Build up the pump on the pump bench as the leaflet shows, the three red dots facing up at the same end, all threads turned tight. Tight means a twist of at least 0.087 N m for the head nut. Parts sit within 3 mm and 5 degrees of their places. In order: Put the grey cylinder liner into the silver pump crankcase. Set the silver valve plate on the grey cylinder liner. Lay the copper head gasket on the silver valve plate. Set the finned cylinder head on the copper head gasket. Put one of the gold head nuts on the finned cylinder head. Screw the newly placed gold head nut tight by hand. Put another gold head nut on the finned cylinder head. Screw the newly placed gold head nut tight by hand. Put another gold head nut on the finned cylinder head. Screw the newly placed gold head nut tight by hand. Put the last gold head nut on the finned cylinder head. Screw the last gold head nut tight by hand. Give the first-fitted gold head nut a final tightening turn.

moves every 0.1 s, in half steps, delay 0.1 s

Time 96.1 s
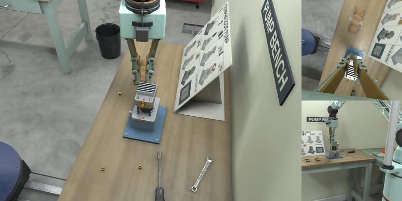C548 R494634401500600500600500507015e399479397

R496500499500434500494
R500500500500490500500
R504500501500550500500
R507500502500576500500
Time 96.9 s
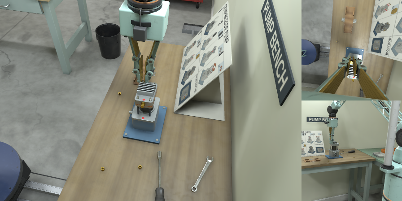C548 R495634400499600500596501471010e400480397

R505500496499566498505
R500500500499510498500
R495500504499452498500
R492500502499426498500
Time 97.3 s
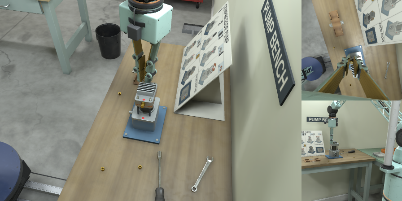C548 R496633400500600500586500449015e400480397

R494500502500420500500
R492500502500420500500
R492500500500422500500
R491498498500424500500
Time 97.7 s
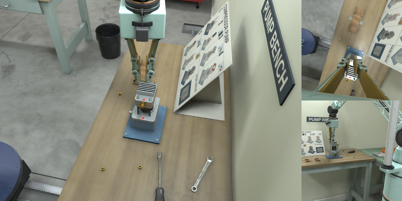C548 R494634401500600500600500507015e399479397

R495498497501434502494
R500500500501490502500
R505502503500550500500
R507500502500574500500
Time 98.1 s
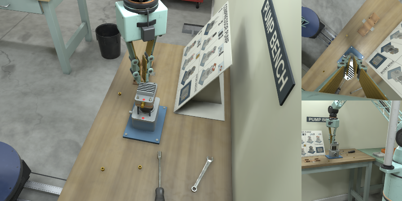C548 R494633400500600500595500531010e399478397

R508500500500578500497
R508500500500580500500
R506500498499578498500
R505500496501576498500
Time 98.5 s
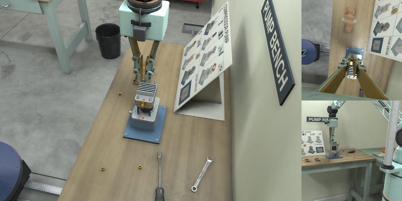C548 R495633400499600500596501471010e400480397

R505500496501566498505
R500500500499512498500
R495500504498452499500
R493500504500424500500
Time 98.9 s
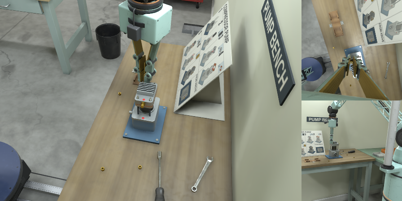C548 R496634400500600500586500449014e400480397

R494500502500420500500
R494500500500422500500
R492500500500424500500
R491500498500424500500
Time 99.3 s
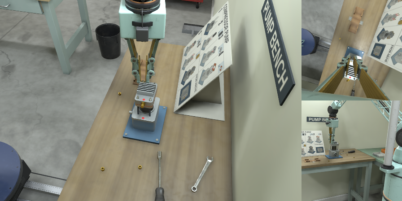C548 R494634401500600500600500507015e399479397

R493500498500428500500
R498498499500456500500
R500500500500486500500
hold
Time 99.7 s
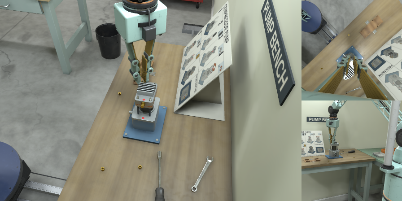C548 R493633400501600500588499547015e398478397

hold
R502500501501534502494
R505500503501568502500
R509500502500578500500
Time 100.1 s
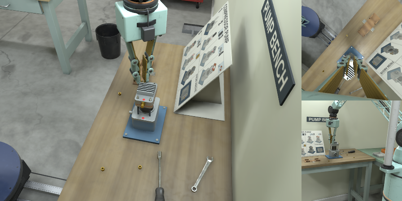C548 R494633401500600500595500531012e399478397

R508500500500578500497
R508500498499578498500
R506500498499576498500
R505500496499576498500
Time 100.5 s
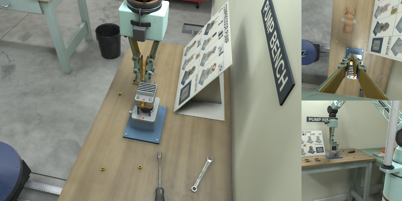C548 R495634401499600500596500471010e400480397

R505500496499566498505
R499500498499510498500
R494500502500452500500
R493500504500426500500
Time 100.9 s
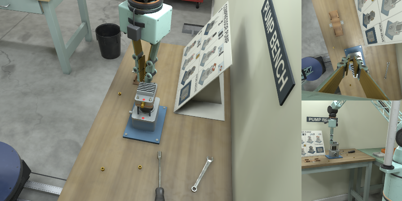C548 R496634400500600500586500449015e400480397

R495500504500420500500
R492500502500422500500
R492500500500424500500
R491500498500422500500
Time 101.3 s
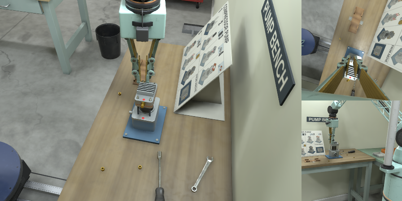C548 R494634401500600500600500507015e399479397

R493498498500434500494
R500500500500490500500
R506500500500548500500
R508500500501574502497
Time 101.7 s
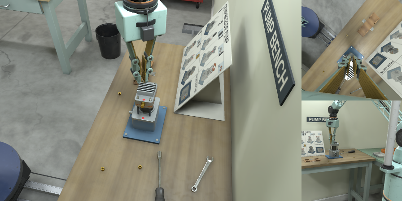C548 R494633401500600500595500531010e399478397

R508500500500580500500
R508500500499580498500
R506500498499578498500
R505500496501576498500
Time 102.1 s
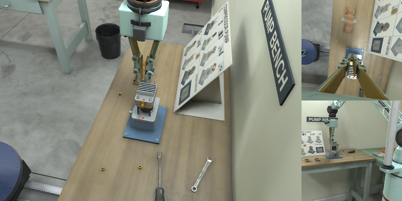C548 R495633401499600499596501471010e400480397

R505500496501572498500
R501500498499544498500
hold
hold
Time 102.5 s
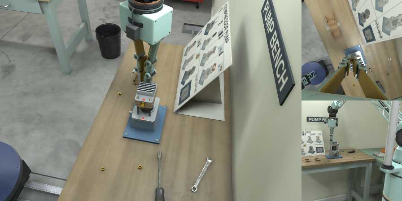C548 R496633400500600500576500435009e400480396

R498500501500500500500
hold
hold
R498500501500498500505
hold
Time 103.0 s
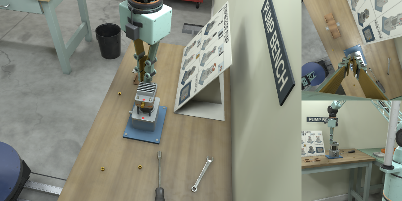C548 R496633400500600500575500434009e400480397

hold
hold
R500494500
R499462502501498502500
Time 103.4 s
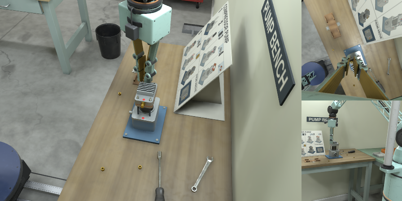C548 R496633400501600500576500435015e400480397

R491434507500492500503
R470458525500468500500
R446510544501446502500
R440560552499440502500
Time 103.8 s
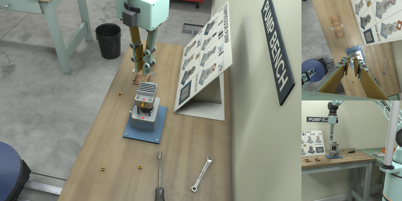C548 R493624402501600500583499444018e395474398

R439584548498440501505
R443600547501442502500
R444600545501446502500
R451602539501452502500
